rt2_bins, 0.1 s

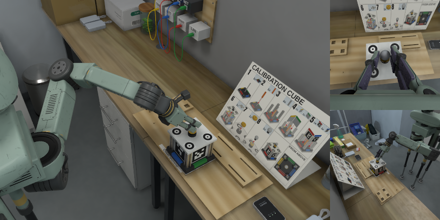R 728 -27 199, 67 -4 -74, -6 -100 1, 29. Base. Camera 250 -649 985, 37 63 -68, 86 -50 1

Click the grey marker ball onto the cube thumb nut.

0 128 128 128 128 128 128 170 128 128 128
